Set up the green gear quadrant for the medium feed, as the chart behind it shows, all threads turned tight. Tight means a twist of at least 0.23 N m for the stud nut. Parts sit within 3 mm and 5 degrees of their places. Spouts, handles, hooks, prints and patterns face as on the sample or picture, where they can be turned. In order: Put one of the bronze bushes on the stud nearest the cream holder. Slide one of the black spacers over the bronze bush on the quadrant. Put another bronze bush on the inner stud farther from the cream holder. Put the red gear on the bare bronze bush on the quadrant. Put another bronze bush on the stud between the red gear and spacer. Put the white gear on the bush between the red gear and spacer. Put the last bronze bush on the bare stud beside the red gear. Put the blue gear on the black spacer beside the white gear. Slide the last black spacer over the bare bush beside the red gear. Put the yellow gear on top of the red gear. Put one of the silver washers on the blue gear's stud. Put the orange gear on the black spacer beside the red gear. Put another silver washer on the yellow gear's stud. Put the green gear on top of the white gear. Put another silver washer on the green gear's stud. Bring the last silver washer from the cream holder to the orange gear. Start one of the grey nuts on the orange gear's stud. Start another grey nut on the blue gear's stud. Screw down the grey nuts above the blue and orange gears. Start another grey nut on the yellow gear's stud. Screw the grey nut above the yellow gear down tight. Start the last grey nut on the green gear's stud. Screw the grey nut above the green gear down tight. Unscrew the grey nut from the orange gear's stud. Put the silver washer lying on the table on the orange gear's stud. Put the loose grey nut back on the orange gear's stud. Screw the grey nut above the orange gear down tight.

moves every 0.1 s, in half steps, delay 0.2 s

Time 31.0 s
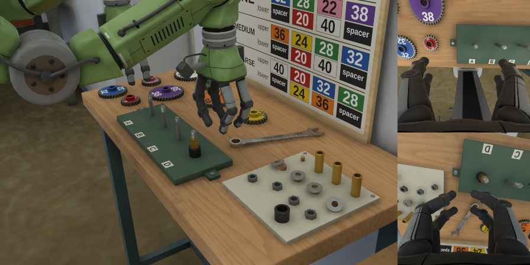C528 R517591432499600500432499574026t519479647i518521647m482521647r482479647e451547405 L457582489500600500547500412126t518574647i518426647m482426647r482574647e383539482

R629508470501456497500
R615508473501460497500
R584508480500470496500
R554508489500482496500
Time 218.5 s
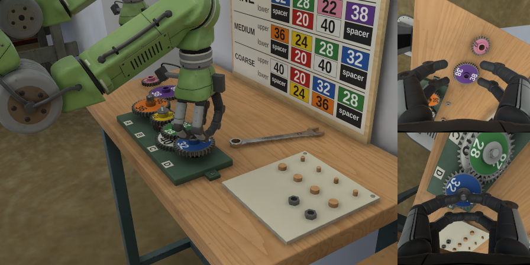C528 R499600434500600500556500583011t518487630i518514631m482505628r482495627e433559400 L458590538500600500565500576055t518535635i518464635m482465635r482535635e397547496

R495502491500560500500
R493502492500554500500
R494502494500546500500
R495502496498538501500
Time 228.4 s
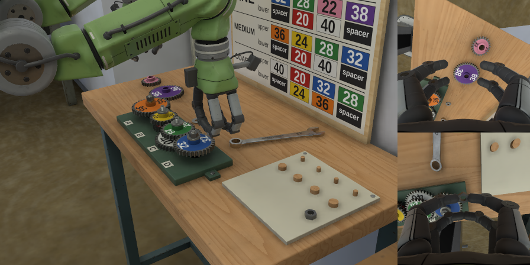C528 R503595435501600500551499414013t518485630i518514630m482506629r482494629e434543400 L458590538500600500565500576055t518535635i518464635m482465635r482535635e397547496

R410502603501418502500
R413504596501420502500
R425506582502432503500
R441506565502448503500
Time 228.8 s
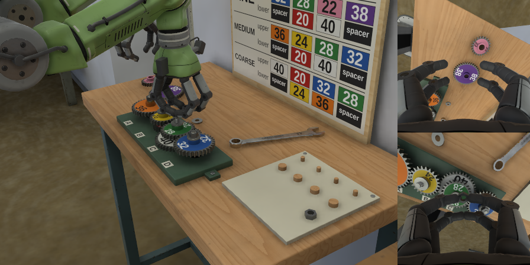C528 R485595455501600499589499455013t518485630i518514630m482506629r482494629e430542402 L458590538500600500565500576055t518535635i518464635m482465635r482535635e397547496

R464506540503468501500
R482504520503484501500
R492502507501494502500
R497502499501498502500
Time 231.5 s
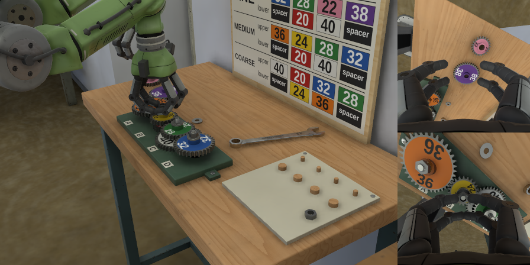C528 R475600466500600500586500449012t518485630i518514630m482506629r482494629e430545404 L458590538500600500565500576055t518535635i518464635m482465635r482535635e397547496

R489500513500620500500
R493500516500620500500
R496500516500620500500
R501500518500620500500
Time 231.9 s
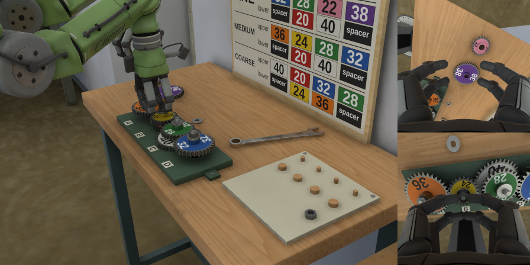C528 R473600469500600500519500402012t518485630i518514630m482506629r482494629e430548406 L458590538500600500565500576055t518535635i518464635m482465635r482535635e397547496

R505500516500622500500
R508500514500620500500
R510500513500620500500
R513500511500620500500
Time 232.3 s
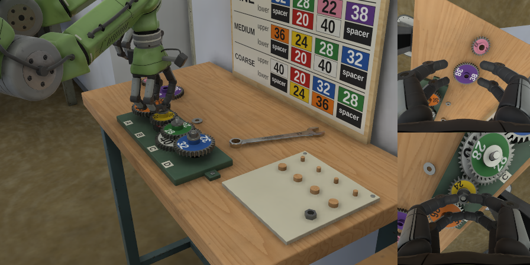C528 R474600473500600500439500421013t518485630i518514630m482506629r482494629e432551409 L458590538500600500565500576055t518535635i518464635m482465635r482535635e397547496

R516498507502620499500
R518498503502620499500
R518500499500622500500
R517500494500622500500
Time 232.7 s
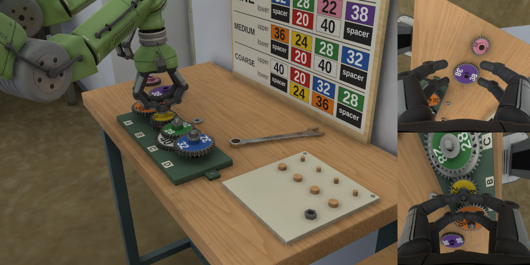C528 R477600474500600500400500494013t518486630i518514630m482506629r482494629e434553412 L458590538500600500565500576055t518535635i518464635m482465635r482535635e397547496

R515498491500620500500
R513498487500620500500
R511500484500620500500
R509498483502620499500
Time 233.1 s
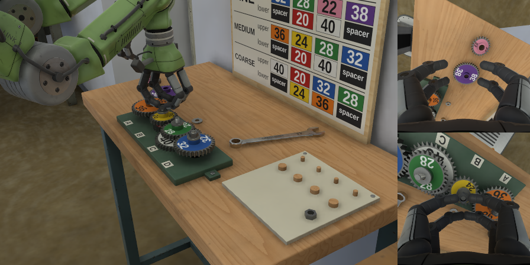C528 R481600473500600500430500571013t518485630i518514630m482506629r482494629e436555413 L458590538500600500565500576055t518535635i518464635m482465635r482535635e397547496

R505498481500620500500
R499500479500622500500
R498500480500620500500
R493500481500620500500
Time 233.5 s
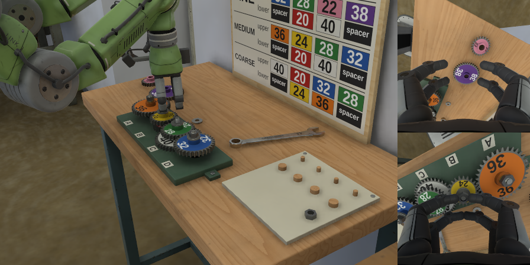C528 R482600470500600500507500600013t518485630i518514631m482506629r482494629e435557411 L458590538500600500565500576055t518535635i518464635m482465635r482535635e397547496

R490498483500620500500
R486498485500620500500
R484500489500616500500
R486500492500596500500
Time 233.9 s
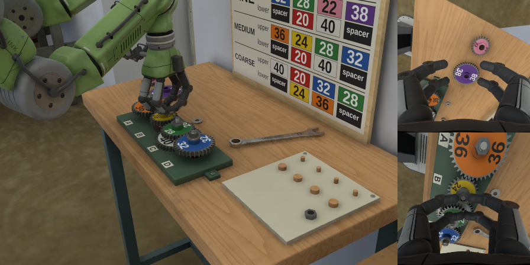C528 R480600466500600500580500560013t518485630i518514631m482506629r482494629e434559409 L458590538500600500565500576055t518535635i518464635m482465635r482535635e397547496

R488498496500570500500
R493498497500538500500
hold
Rt500503499i500493496
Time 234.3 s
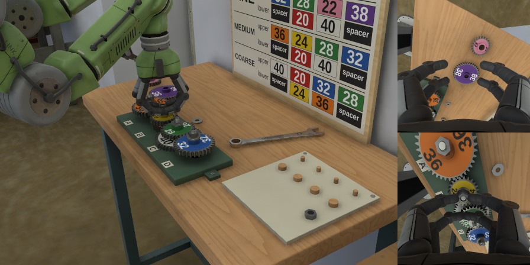C528 R478600466500600500599500512013t518485630i518514631m482506629r482494629e433561408 L458590538500600500565500576055t518535635i518464635m482465635r482535635e397547496

hold
Ri500495497m500497498r500503498
R499498498500498500500t500501500i500498500m500499500r500501500
R499498498500496500500t500500499i500501500m500501500r500499500
R499500498500494500500t500499499i500502500m500501500r500499500
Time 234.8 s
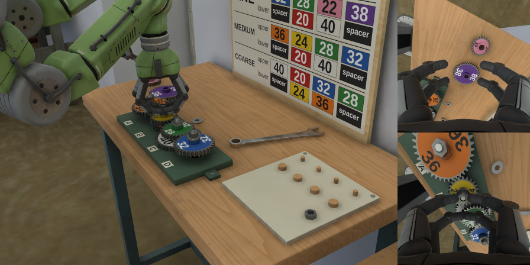C528 R478600466500600500599500512013t518485631i518514630m482506630r482494630e433561408 L458590538500600500565500576055t518535635i518464635m482465635r482535635e397547496

R499500498500494500500t500498500i500502500m500502500r500498500
R499500498500492500500t500497500i500503500m500503500r500497500
R502498499502488499500t500495500i500505500m500507500r500493500
R503498501502474499500t500497500m500510500r500491500
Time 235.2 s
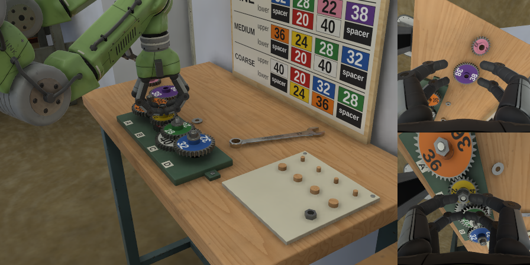C528 R478600466500600500599500517017t518483631i518516631m482508630r482492630e433560408 L458590538500600500565500576055t518535635i518464635m482465635r482535635e397547496

R505498501500456500500t500499500i500501500r500492501
R509500504500424500500t500502500m500505501
R511500507500396500500
R512498512500380500500t500501500
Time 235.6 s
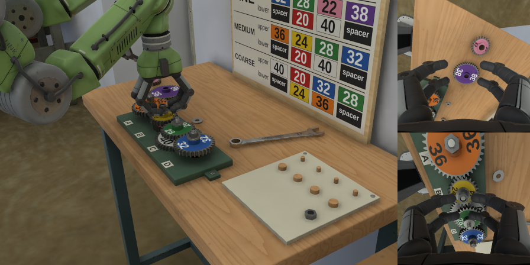C528 R480600466500600500588500547023t518480631i518519631m482517630r482483630e433560408 L458590538500600500565500576055t518535635i518464635m482465635r482535635e397547496

R508498514500376500500m500501500r500499500
R507498515500374500500
R502498515500374500500
R497498518500374500500
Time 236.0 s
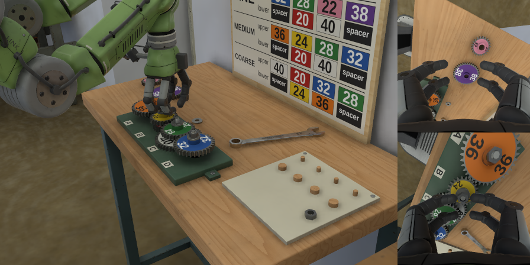C528 R482600469500600500522500598021t518481631i518519631m482518631r482482631e435558411 L458590538500600500565500576055t518535635i518464635m482465635r482535635e397547496

R493500516500376500500
R489500513500376500500
R486498511502376499500
R483498510502376499500
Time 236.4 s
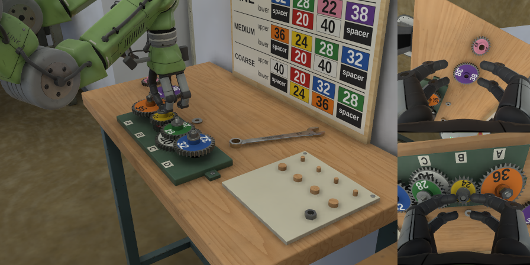C528 R481600473500600500438500579022t518481631i518519631m482519631r482482631e436555413 L458590538500600500565500576055t518535635i518464635m482465635r482535635e397547496

R481500507500376500500
R480498502500376500500
R479498496500374500500
R481498492500374500500
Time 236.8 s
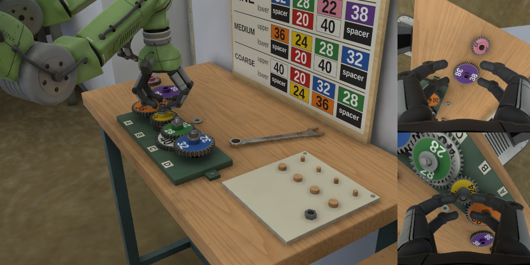C528 R477600475500600500400500503021t518481631i518519631m482519631r482482631e435554412 L458590538500600500565500576055t518535635i518464635m482465635r482535635e397547496

R484500489500376500500
R485500486500376500500
R487500482500376500500
R491498482500374500500
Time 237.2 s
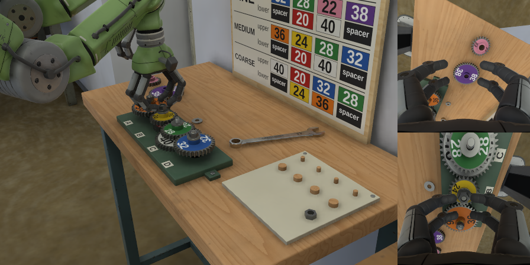C528 R474600473500600500434500425021t518481631i518519631m482519631r482482631e432552410 L458590538500600500565500576055t518535635i518464635m482465635r482535635e397547496

R495498480500374500500
R499498479500376500500
R502500480500378500500
R506500483500392500500
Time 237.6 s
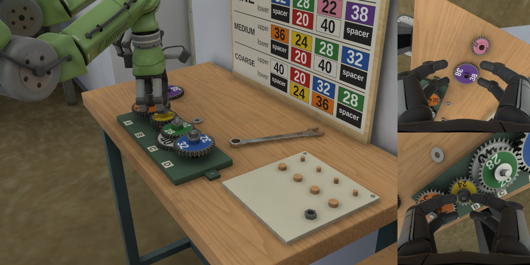C528 R473600469500600500517500401021t518481631i518519631m482519631r482482631e430549406 L458590538500600500565500576055t518535635i518464635m482465635r482535635e397547496

R506500487500410500500
R505498492500446500500
hold
hold
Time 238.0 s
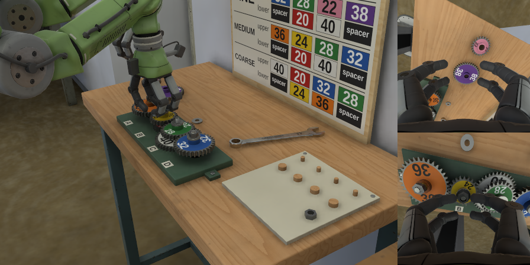C528 R474600467500600500572500430021t518481631i518519631m482519631r482482631e430547405 L458590538500600500565500576055t518535635i518464635m482465635r482535635e397547496

hold
R497500499500504500500t500505500i500495500m500495500r500505500
R497500499500508500500
R496498500500516500500t500505500i500495500m500495500r500505500
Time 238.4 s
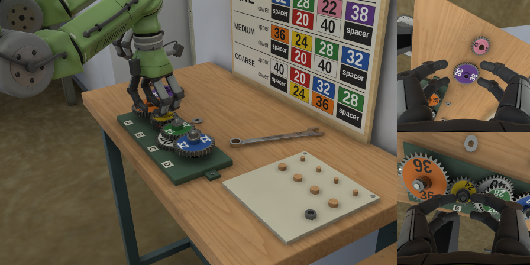C528 R474600467500600500572500430020t518482631i518518631m482518631r482482631e430547405 L458590538500600500565500576055t518535635i518464635m482465635r482535635e397547496

R497498502500528500500t500499500m500495500r500505500
R494498506500550500500t500501498i500495497m500496498r500504498
R493500509502572499500t500508494i500485491m500487492r500513492
R493500511502596499500t500515490i500477484m500480485r500520485
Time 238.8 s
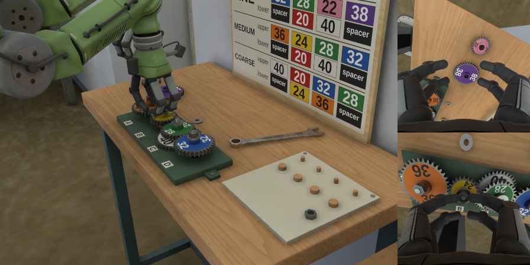C528 R474600468500600500556500417015t518484631i518515631m482512630r482488631e430548405 L458590538500600500565500576055t518535635i518464635m482465635r482535635e397547496

R495498515500612500500t500515490i500476483m500481486r500519486
R499498517500618500500t500516491i500476484m500484490r500516490
R501498518500620500500t500515492i500477486m500486492r500515492
R505498516500622500500t500514493i500478487m500487493r500513493
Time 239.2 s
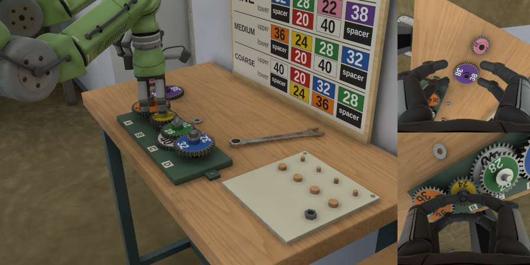C528 R473600471500600500485500401012t518486629i518514630m482506626r482494626e431550407 L458590538500600500565500576055t518535635i518464635m482465635r482535635e397547496

R508498514500622500500t500512493i500479488m500489494r500512493
R512498512502620499500t500510494i500482489m500491495r500509494
R514500508502620499500t500509495i500484491m500493496r500507496
R516500504500622500500t500508496i500486492m500495497r500505497
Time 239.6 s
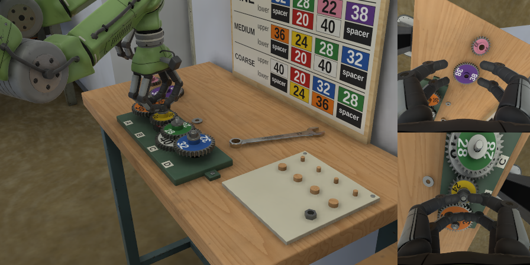C528 R475600474500600500416500446011t518486630i518514631m482506627r482495627e433553411 L458590538500600500565500576055t518535635i518464635m482465635r482535635e397547496

R517500501500622500500t500507496i500487493m500496498r500504497
R517500497500620500500t500506497r500504498
R517498494500620500500i500488494m500497499r500503498
R514498489500620500500
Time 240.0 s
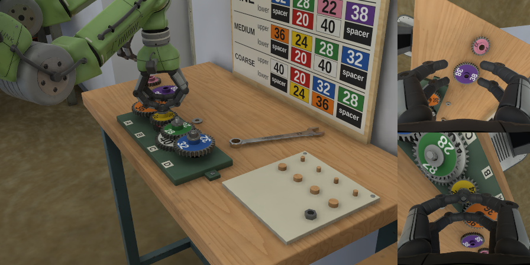C528 R479600474500600500404500528012t519486630i518514631m482506627r482494628e435555412 L458590538500600500565500576055t518535635i518464635m482465635r482535635e397547496

R513498487499622498500
R510500485500622500500
R508500481500622500500
R502500480500620500500i500489494
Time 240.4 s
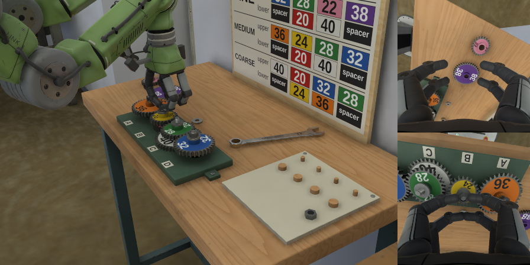C528 R481600472500600500459500591012t519486631i518514631m482506627r482494628e436556412 L458590538500600500565500576055t518535635i518464635m482465635r482535635e397547496

R499500479500620500500
R495498480500620500500
R491498482500620500500
R488500484500620500500
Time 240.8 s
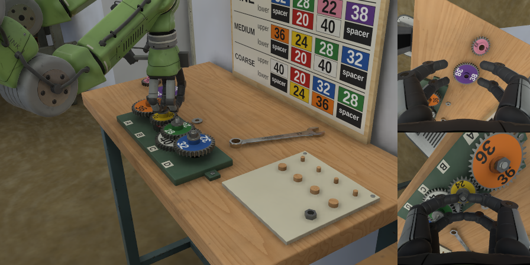C528 R481600468500600500541500591012t519486631i518514631m482506627r482494628e435559410 L458590538500600500565500576055t518535635i518464635m482465635r482535635e397547496

R485500486500618500500
R485500490500602500500
R487500494500578500500
R492498495500546500500
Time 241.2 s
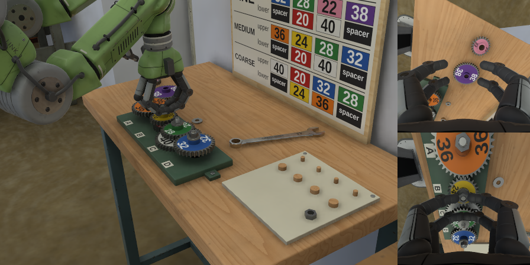C528 R479600466501600500594499534012t519486631i518514631m482506627r482494628e433561408 L458590538500600500565500576055t518535635i518464635m482465635r482535635e397547496

hold
hold
hold
R499500498500496500500t500503498i500494497m500499499r500502499
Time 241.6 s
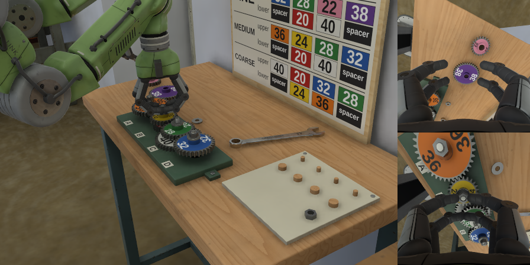C528 R478600466500600500599500514012t519486631i518514631m482506627r482494628e433561407 L458590538500600500565500576055t518535635i518464635m482465635r482535635e397547496

R501500497500490500500t500499500i500499500m500499500r500501500
R503498498500476500500i500501500m500501500r500499500
R504498500500456500500t500498500i500502500m500501500r500498500
R509500504500424500500t500498500i500502500m500502500r500497500
R511500507500394500500t500497500i500503500m500503500r500497500
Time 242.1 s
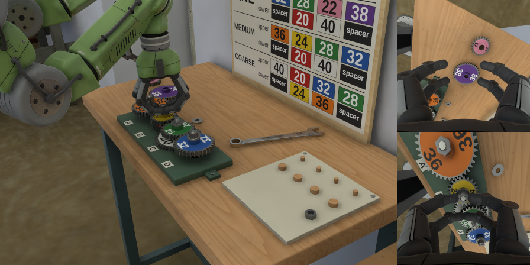C528 R479600466500600500597500525015t519484631i518515632m482507628r482493628e433561408 L458590538500600500565500576055t518535635i518464635m482465635r482535635e397547496

R512498512501378502500t500496500i500505499m500509501r500492501
R511498514500372500500i500504499m500509502r500492502
R506498517500372500500t500500499i500501499r500493502
R501500518500374500500t500501500m500504502
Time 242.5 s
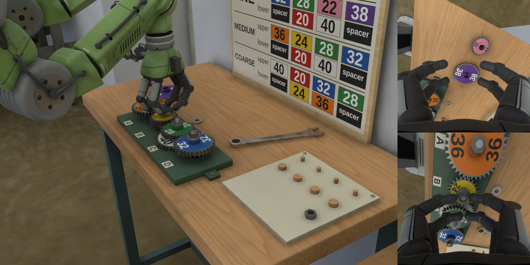C528 R481600468500600500554500584022t519480631i518519631m482512628r482488629e435559410 L458590538500600500565500576055t518535635i518464635m482465635r482535635e397547496

R496500516500374500500r500498501
R493498516502374499500i500499500m500502501
R489498513502374499500t500501500r500499500
R487498513500374500500m500501500r500499500
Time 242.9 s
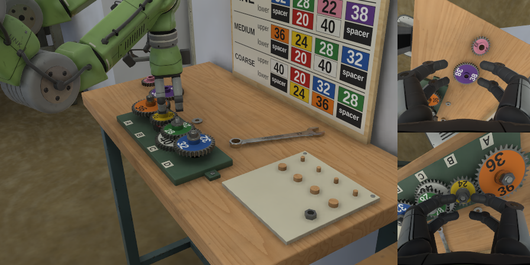C528 R482600472500600500468500595022t519481631i518519631m482517630r482483630e436557412 L458590538500600500565500576055t518535635i518464635m482465635r482535635e397547496

R482498509500374500500
R483498506500374500500
R479500501500374500500
R480498498500374500500
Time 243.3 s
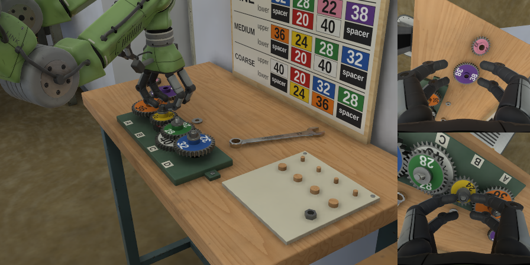C528 R479600474500600500406500534021t519482631i518519631m482518631r482482630e435555413 L458590538500600500565500576055t518535635i518464635m482465635r482535635e397547496

R481498492500374500500
R482498490500374500500
R485500486500372500500
R487500482500372500500
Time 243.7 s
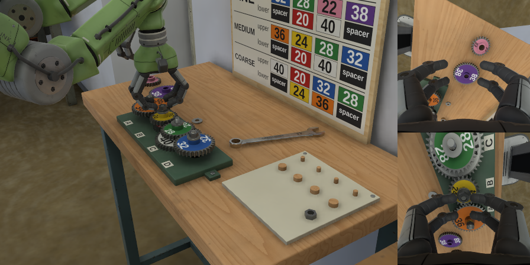C528 R475600474500600500414500449021t519482631i518519631m482519631r482482630e433553410 L458590538500600500565500576055t518535635i518464635m482465635r482535635e397547496

R490500480500374500500
R495498480500374500500
R501498478500374500500
R505500481500376500500
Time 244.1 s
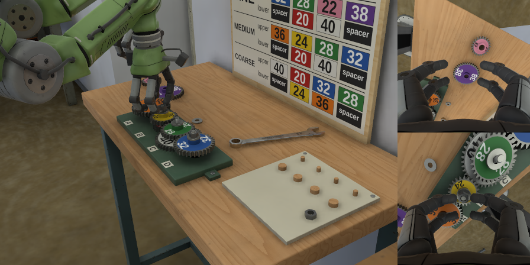C528 R473600471500600500487500401021t519482631i518519631m482519631r482482630e431551407 L458590538500600500565500576055t518535635i518464635m482465635r482535635e397547496

R506500483500390500500
R506498487500410500500
R505498492500446500500
hold
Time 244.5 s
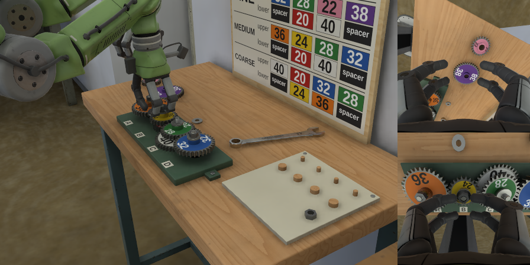C528 R474600467500600500563500423021t519482631i518519631m482519631r482482630e430548405 L458590538500600500565500576055t518535635i518464635m482465635r482535635e397547496

R499500498
hold
hold
hold
R499498498500504500500t500505500i500495500m500495500r500505500
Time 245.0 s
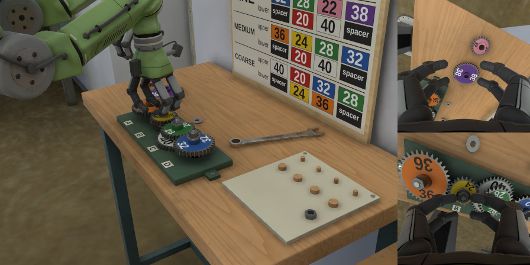C528 R474600467500600500575500434021t519482631i518519631m482519631r482482630e430548404 L458590538500600500565500576055t518535635i518464635m482465635r482535635e397547496

R497498499500508500500
R497500499500516500500i500495500m500495500r500505500
R497500502500526500500t500498500m500495500r500505500
R494500506500550500500t500502498i500495497m500496498r500504498
R493500509500574500500t500509494i500485491m500487492r500513492
